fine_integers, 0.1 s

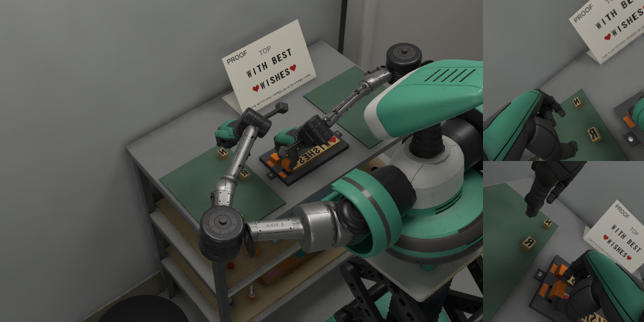R 426 97 911, 0 0 -100, 100 1 0, 13, tips 15 26 124, 15 62 126, 7 45 63, -10 43 56, -22 42 51. L 493 213 984, 0 0 -100, -100 0 0, 30, tips 15 -16 124, 15 -78 125, 6 -44 74, -10 -40 66, -22 -39 59. Base. Camera -522 901 2315, 55 -38 -75, -61 -79 -5
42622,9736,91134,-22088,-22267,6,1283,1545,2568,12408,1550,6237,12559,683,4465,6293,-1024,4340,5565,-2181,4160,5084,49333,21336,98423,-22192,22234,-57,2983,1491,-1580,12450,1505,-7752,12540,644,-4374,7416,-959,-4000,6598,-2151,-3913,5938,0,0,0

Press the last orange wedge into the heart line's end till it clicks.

42724,9566,89944,-22031,-22319,-3,0,1746,5365,11509,2024,3621,11463,680,4478,6304,-1038,4372,5536,-2119,4104,5158,49344,21316,98419,-22194,22233,-53,2966,1500,-1534,12447,1502,-7747,12542,645,-4375,7427,-960,-4003,6613,-2135,-3912,5941,4,3,-2
